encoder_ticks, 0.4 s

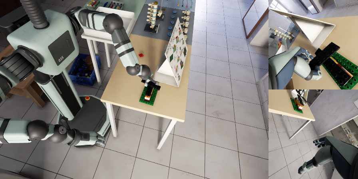R joints 128 76 44 119 41 1 -85, 453 -292 151, 0 0 -100, 82 57 0, 81, tips 13 -10 103, 18 89 104, 3 90 105, -11 90 102. L joints 113 -12 20 72 58 -36 73, 547 180 105, 1 -9 -100, 3 -100 9, 17, tips 14 -19 91, 14 -58 92, 5 -38 53, -8 -36 47. Torso joints 742. Base. Camera 710 -426 908, -22 53 -82, 91 42 3
3500,2910,2545,3398,2512,2056,1086,81,13,-10,103,18,89,104,3,90,105,-11,90,102,3329,1916,2270,2872,2706,1637,2884,17,14,-19,91,14,-58,92,5,-38,53,-8,-36,47,742,0,0,2048

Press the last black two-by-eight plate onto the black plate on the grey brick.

3500,2911,2545,3399,2512,2056,1086,81,13,-10,103,18,89,104,3,90,105,-11,90,102,3283,1884,2257,2794,2727,1588,2903,2,14,-25,89,15,-51,89,5,-38,53,-8,-36,47,742,0,0,2048
